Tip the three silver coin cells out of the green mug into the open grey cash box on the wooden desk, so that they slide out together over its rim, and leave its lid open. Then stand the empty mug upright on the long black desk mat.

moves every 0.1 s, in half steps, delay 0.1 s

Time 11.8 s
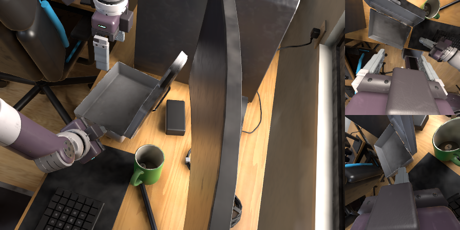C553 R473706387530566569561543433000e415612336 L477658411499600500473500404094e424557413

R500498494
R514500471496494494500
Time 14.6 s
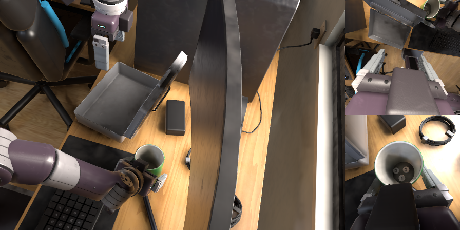C553 R505732375533572561588501453094e433647332 L477658411499600500473500404094e423556413

R498498500500500498460
R498498500500500498460
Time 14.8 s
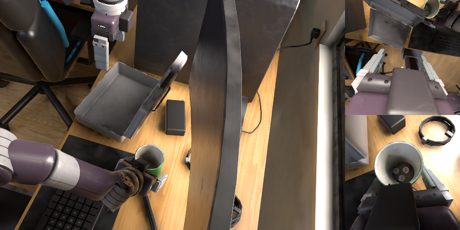C553 R505732375533572561588500453094e433647332 L477658411499600500473500404094e424556413

R496498500500500500460
R496498498500500500490
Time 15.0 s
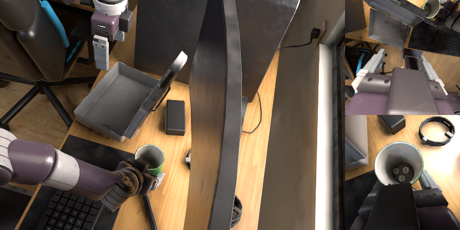C553 R505732375533572561588500453078e432647332 L477658411499600500473500404094e424556413

R498498498500500500490
R498498498500500500490
hold
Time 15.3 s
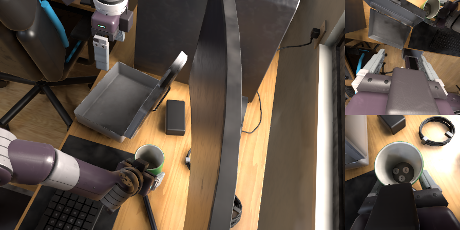C553 R505732375533572561588500453078e432647332 L477658411499600500473500404094e424556413

hold
hold
hold
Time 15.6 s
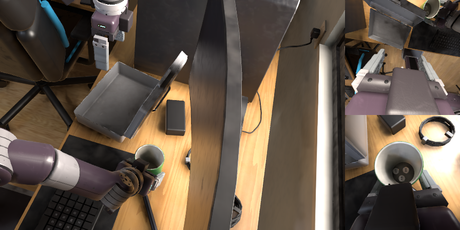C553 R505732375533572561588500453078e433647332 L477658411499600500473500404094e424556413

R492474500502502504500
R486452499504506508500
R474440495509510515500
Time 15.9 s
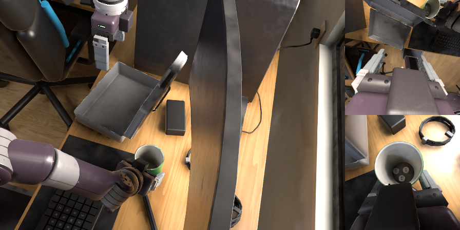C553 R504731375532572561588501452078e432645332 L477658411499600500473500404094e424556413

R456444491515514523500
R450450495516516527500
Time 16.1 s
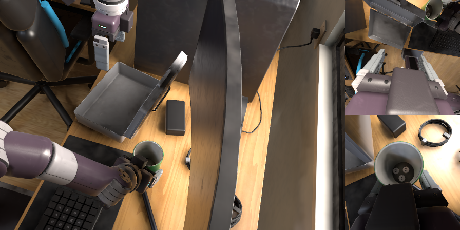C553 R502725374532572562586507449078e432638331 L477658411499600500473500404094e424556413

R448456501516518529500
R445462513518516529500
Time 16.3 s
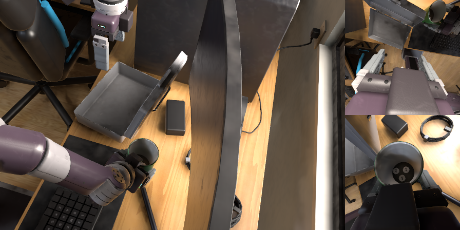C553 R497720374529571564581518444078e430631330 L477658411499600500473500404094e424556413

R445464523518516529500
R442466533518516529500
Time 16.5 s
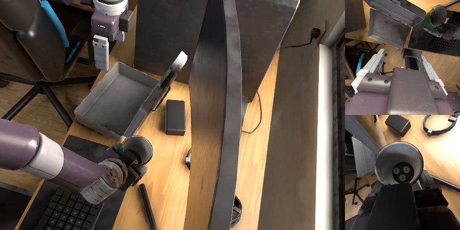C553 R492716375526570566574529440078e429626330 L477658411499600500473500404094e424556413

R440468541518518529500
R439472549518518529500
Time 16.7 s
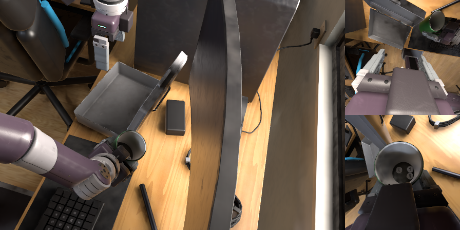C553 R486713378523569569567541438078e427622331 L477658411499600500473500404094e424556413

R441474557518516529500
R444476565518516527500
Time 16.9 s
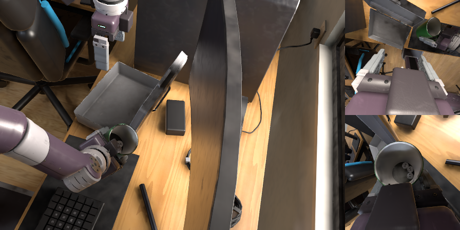C553 R480711383520567571557551436078e425618333 L477658411499600500473500404094e424556413

R446480575518518527500
R451482583518518529500e489488543 Le502502500
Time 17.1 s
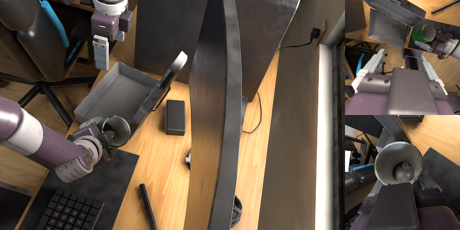C553 R474709389518564574547560436078e423616336 L477658411499600500473500404094e424556413

R455484590518518529500
R462486596516516527500
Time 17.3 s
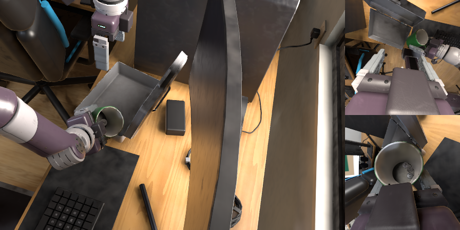C553 R469708398517562577536569437078e421615341 L477658411499600500473500404094e424556413

R468490602518516527500
R478492607518518527500
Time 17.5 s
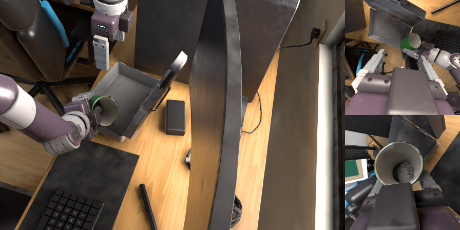C553 R464707408516559579524575439078e420615346 L477658411499600500473500404094e424557413

R488494607518518527500
R500494608517516523500
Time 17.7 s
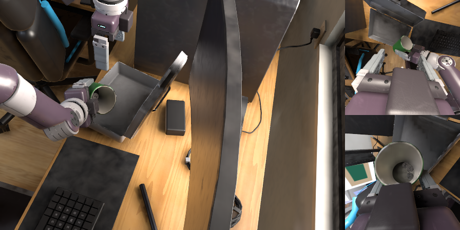C553 R462707419515556581512581442078e418617352 L477658411499600500473500404094e424557413

R508498605513512519500
R515502591509508513500
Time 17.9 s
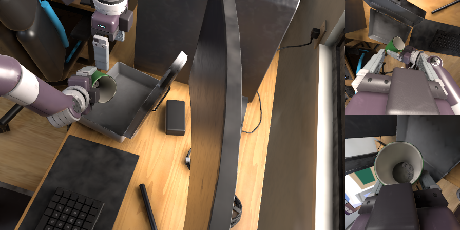C553 R462707431515553584501584446078e418621358 L477658411499600500473500404094e424556413

R518502573506506504500
R512498541
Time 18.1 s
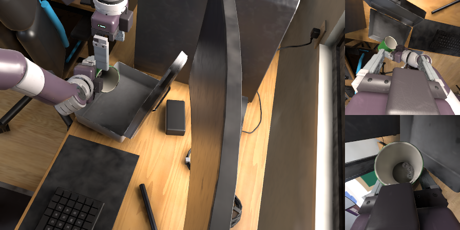C553 R463708441514551585495586449078e418626364 L477658411499600500473500404094e424556413

hold
hold
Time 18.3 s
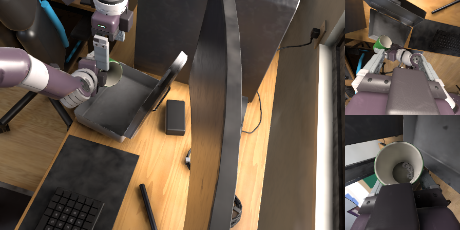C553 R465708446515551585494586450078e418629366 L477658411499600500473500404094e424556413

hold
hold
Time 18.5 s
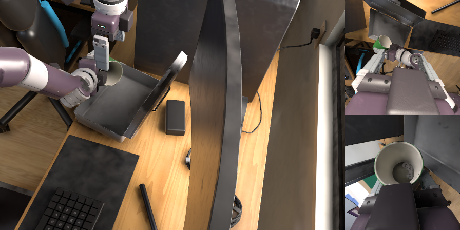C553 R465708446516550585494586450078e418629366 L477658411499600500473500404094e424556413

hold
R500498504506506508500
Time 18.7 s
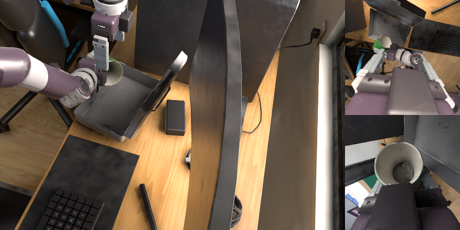C553 R465708446516550585494586450078e418629366 L477658411499600500473500404094e424556413

R502498506511510519500
R504498506515514523500
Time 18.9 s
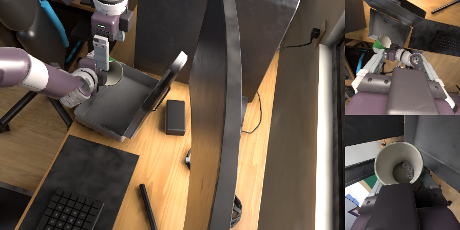C553 R465708447516550585491587451078e418629366 L477658411499600500473500404094e424557413

R508496506515516525500
R506498506516518527500
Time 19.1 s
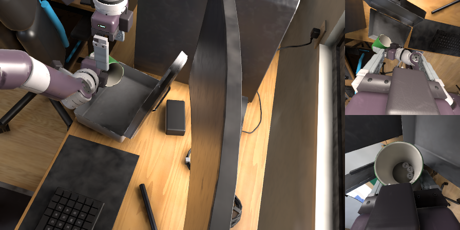C553 R466708448516547587481588456078e419631366 L477658411499600500473500404094e424556413

R508498504516518527500
R508498504517516525500
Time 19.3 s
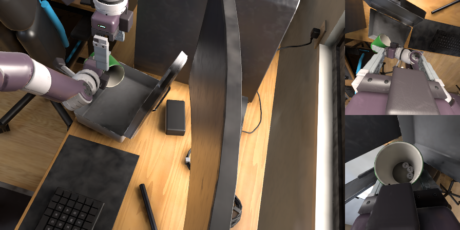C553 R467708449517544588469587463078e419633367 L477658411499600500473500404094e424556413

R510496503515516525500
R512498503515518525500
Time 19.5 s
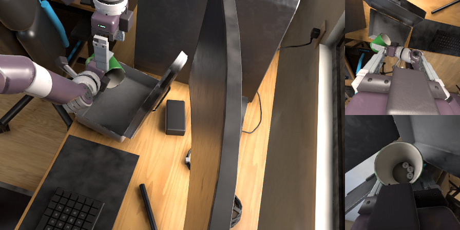C553 R468708449518540590459586470078e420635367 L477658411499600500473500404094e424556413

R514496503517518525500
R512498501517518525500
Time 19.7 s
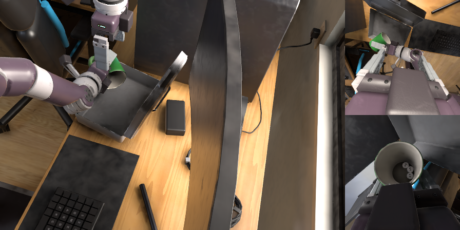C553 R469709450520538590449583477078e420637367 L477658411499600500473500404094e424556413

R514496499516518527500
R516496499516516527500
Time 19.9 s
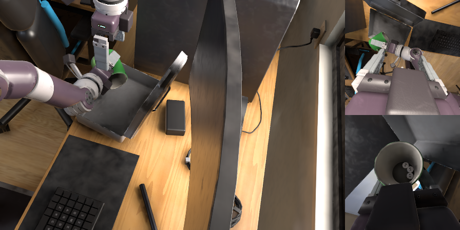C553 R471709450523534591440578486078e420639367 L477658411499600500473500404094e424556413

R516498497515516525500
R516498495515518525500
